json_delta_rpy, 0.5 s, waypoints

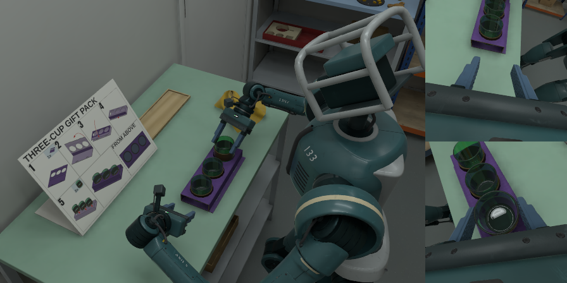R 377 -227 934, 36 63 -69, 87 -49 0, 70. L 435 102 975, -21 -78 -59, -97 25 1, 55. Base. Camera 206 772 1914, 15 -71 -69, -98 -21 0

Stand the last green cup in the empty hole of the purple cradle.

{"right": {"position": {"x": 0.3, "y": 0.0, "z": -10.8}, "rotation": {"roll": 0.0, "pitch": -0.1, "yaw": -0.1}, "grip": 0.54}, "left": {"position": {"x": 0.0, "y": -0.1, "z": -0.1}}}
